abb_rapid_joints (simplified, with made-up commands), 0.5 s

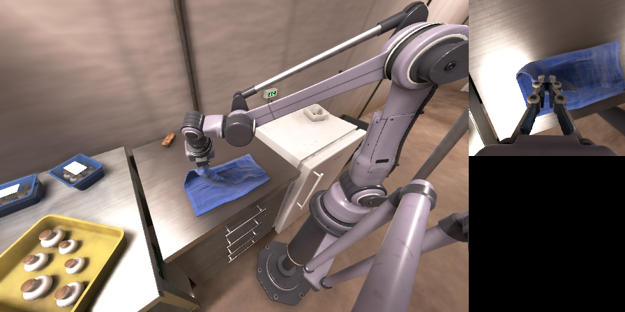R joints -40 15 118 -22 83 73, 411 230 116, 33 -21 -92, -52 -85 1, 5. Camera 59 422 521, 52 -51 -69, -70 -72 0
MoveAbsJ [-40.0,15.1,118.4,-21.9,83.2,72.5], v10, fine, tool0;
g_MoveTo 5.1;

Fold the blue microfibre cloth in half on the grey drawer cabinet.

MoveAbsJ [-41.6,14.8,119.5,-22.9,84.0,75.5], v30, fine, tool0;
g_MoveTo 6.4;
